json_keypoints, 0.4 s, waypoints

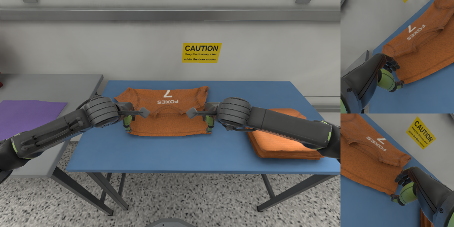R 479 -143 804, 5 0 -100, 100 0 5, 39, tips 15 20 124, 21 74 125, 4 74 125, -13 74 122, -28 76 109. L 483 157 803, 6 -1 -100, -100 0 -6, 39, tips 15 -20 124, 21 -74 125, 4 -74 125, -12 -74 122, -27 -75 110. Base. Head 0 47. Camera 102 0 1270, 68 0 -73, 0 -100 0
{"right": {"points": [472.8, -143.9, 923.9, 450.1, -143.5, 802.5, 508.6, -143.5, 805.6], "thumb": [15.2, 20.2, 124.3], "index": [21.2, 73.7, 125.2], "middle": [4.1, 73.6, 125.1], "ring": [-12.6, 73.5, 121.5], "little": [-28.0, 75.6, 109.4]}, "left": {"points": [475.4, 157.6, 922.5, 453.2, 156.4, 801.0, 511.8, 156.7, 804.5], "thumb": [15.1, -20.0, 124.4], "index": [20.8, -73.5, 125.2], "middle": [4.2, -73.8, 124.8], "ring": [-12.4, -73.8, 121.7], "little": [-27.5, -75.5, 109.5]}, "base": [0.0, 0.0, 0.000], "head": [0.002, 0.819]}

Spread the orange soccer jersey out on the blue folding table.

{"right": {"points": [473.1, -144.5, 891.1, 450.0, -143.0, 769.8, 508.5, -143.1, 772.8], "thumb": [15.1, 20.3, 124.3], "index": [21.1, 73.6, 125.1], "middle": [4.1, 74.2, 124.9], "ring": [-13.2, 73.4, 122.1], "little": [-27.6, 75.3, 109.8]}, "left": {"points": [471.2, 157.0, 892.2, 448.8, 156.9, 770.7, 507.5, 157.2, 774.2], "thumb": [14.9, -20.5, 124.4], "index": [21.0, -74.0, 125.5], "middle": [4.3, -74.2, 125.4], "ring": [-12.3, -73.3, 121.7], "little": [-27.4, -75.5, 109.5]}, "head": [0.000, 0.820]}
